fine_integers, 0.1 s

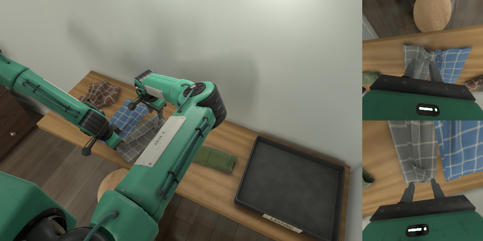R 691 -79 74, 10 -4 -99, 32 95 -1, 45. L 502 5 65, 24 -13 -96, 44 90 -1, 36. Base. Camera 85 -393 927, 57 18 -80, 31 -95 0
69110,-7922,7365,4957,29936,-393,4498,50195,479,6532,6436,27987,-1062,3638,0,0,0

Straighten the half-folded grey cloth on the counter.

69041,-7834,7154,2597,30314,-284,4098,50197,421,6387,6453,28080,-1096,3637,-1,7,5
